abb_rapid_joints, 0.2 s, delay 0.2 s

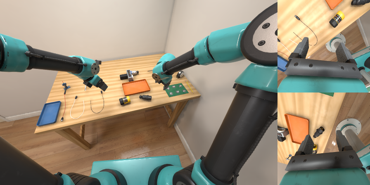R joints -15 23 124 -45 37 -74, 548 -196 197, 18 -6 -98, -82 -57 -12, 68. L joints -13 14 124 -17 30 -13, 519 206 241, 26 -24 -94, -61 -79 4, 82. Camera 48 -5 698, 65 -4 -76, -7 -100 0
T_ROB_R: MoveAbsJ [-15.2,22.9,124.1,-44.9,37.1,-73.5], vmax, fine, tool0;
T_ROB_R: g_MoveTo 68.0;
T_ROB_L: MoveAbsJ [-12.7,13.9,124.0,-17.3,29.8,-12.9], vmax, fine, tool0;
T_ROB_L: g_MoveTo 82.0;

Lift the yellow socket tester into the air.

T_ROB_R: MoveAbsJ [-19.3,33.5,116.3,-41.1,47.7,-46.1], vmax, fine, tool0;
T_ROB_L: MoveAbsJ [-11.2,18.8,122.7,-5.6,27.0,13.7], vmax, fine, tool0;
